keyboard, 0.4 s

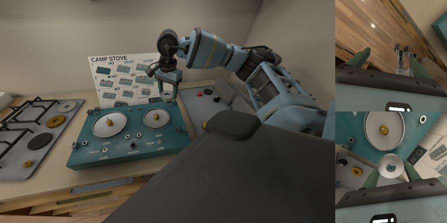R 0 317 423, -1 100 -1, -82 0 58, 66. L -429 232 -85, 0 100 0, 76 0 65, 110. Base. Head -41 46. Camera 475, 0 72 70, 100 0 0

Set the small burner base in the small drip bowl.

R> a43 r5 s63 l1 x15
